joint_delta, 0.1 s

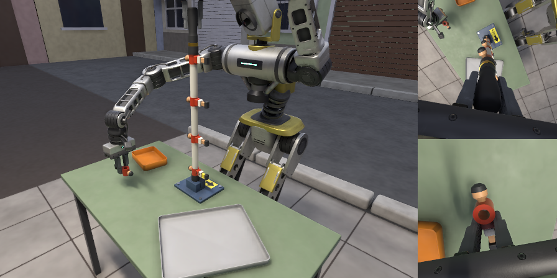R joints 74 33 -98 59 -94 68 -70, 546 -257 698, 1 0 -100, 99 15 1, 20. L joints 148 -1 -108 60 -31 105 -70, 358 -36 1223, 0 0 -100, -77 64 0, 30. Torso joints 336. Base. Camera 913 600 1224, -64 -65 -41, -71 70 1

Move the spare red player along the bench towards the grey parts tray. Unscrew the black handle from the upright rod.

R514499502522498520601493 L526492453502540487744489 B500500500
